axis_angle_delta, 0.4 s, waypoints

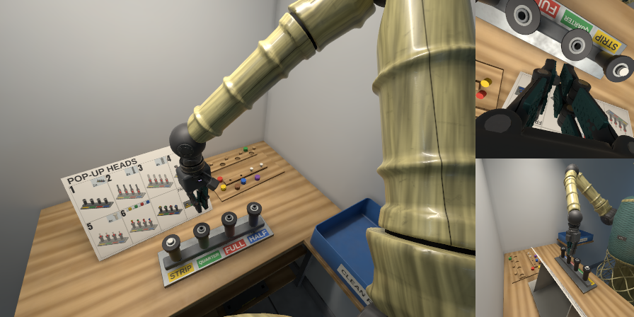R 564 -81 199, 1 0 -100, -25 97 0, 10. Base. Camera 129 -32 712, 72 -30 -63, -38 -93 0

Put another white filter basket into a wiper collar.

position: -2.6 2.7 -0.9; rotation: 0.14 0.31 0.94 2.1; gripper: 0.0
